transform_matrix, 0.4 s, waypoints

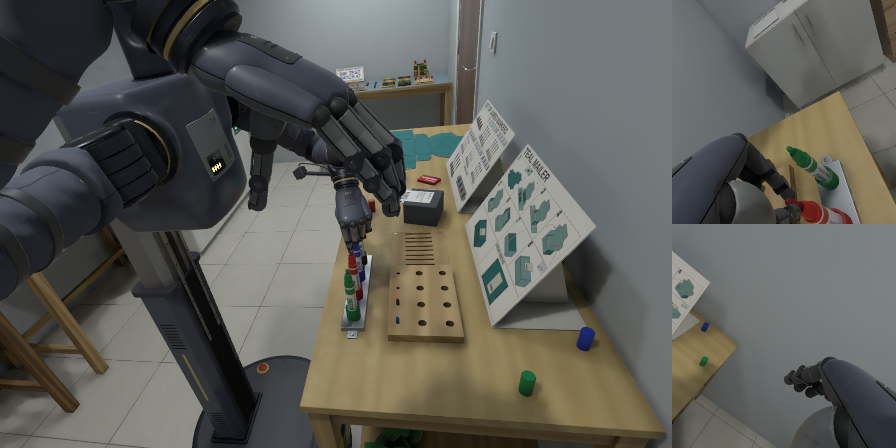R 410 -380 519, 0 0 -100, 100 0 0, 96, tips 15 -12 123, 21 106 124, 4 106 125, -13 107 122, -28 104 102. L 361 28 172, 0 -1 -100, -23 97 -1, 0, tips 15 -37 124, 16 -55 126, 6 -45 63, -10 -43 56, -22 -42 51. Base. Camera 475 -653 657, -17 84 -52, 98 12 -13
right matrix: 0.000 1.000 0.000 0.410 1.000 0.000 0.000 -0.380 0.000 0.000 -1.000 0.519; gripper: 0.096; thumb: 0.015 -0.012 0.123; index: 0.021 0.106 0.124; middle: 0.004 0.106 0.125; ring: -0.013 0.107 0.122; little: -0.028 0.104 0.102
left matrix: -0.972 -0.233 0.005 0.361 -0.233 0.972 -0.014 0.028 -0.001 -0.015 -1.000 0.172; gripper: 0.000; thumb: 0.015 -0.037 0.124; index: 0.016 -0.055 0.126; middle: 0.006 -0.045 0.063; ring: -0.010 -0.043 0.056; little: -0.022 -0.042 0.051
base: 0.000 0.000 0.000

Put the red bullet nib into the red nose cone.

left matrix: -0.972 -0.233 0.005 0.361 -0.233 0.972 -0.014 0.028 -0.002 -0.015 -1.000 0.161; gripper: 0.001; thumb: 0.015 -0.034 0.124; index: 0.016 -0.058 0.126; middle: 0.006 -0.045 0.062; ring: -0.011 -0.042 0.056
